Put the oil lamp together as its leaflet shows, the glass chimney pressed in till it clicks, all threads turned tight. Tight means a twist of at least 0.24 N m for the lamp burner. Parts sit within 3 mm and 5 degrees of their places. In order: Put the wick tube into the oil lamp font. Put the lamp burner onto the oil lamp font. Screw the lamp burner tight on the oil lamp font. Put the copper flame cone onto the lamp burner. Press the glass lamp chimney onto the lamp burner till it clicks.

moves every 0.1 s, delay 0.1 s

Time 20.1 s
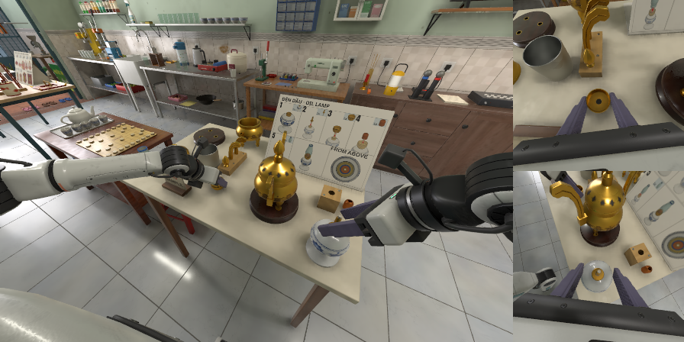C540 R547587307472586542584500554071e621562240 L464616371518582555594500467053e388548296

R499498500503498502540 L499488496
R498498501505498505536 L499475493
R498498502508497507500 L499464489
R498498502510495509500 L504458486500502502500
R497498501512495510500 L512456484501504505500e505485507
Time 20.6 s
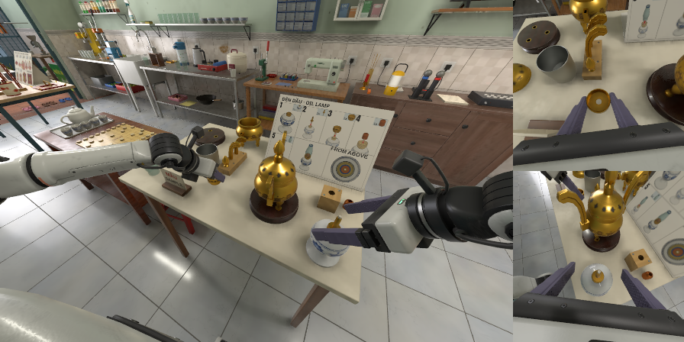C540 R546586308463579549581502558119e623564233 L464604367518582555594501467053e385545294

R497500502512495511500 L521458483502505508500
R497501502512495511500 L528462483503505510500
R497504502512495511500 L533465483502506511500
R497507501512494511500 L535466482502507511500
R499512500512494510500 L535467481502508510500
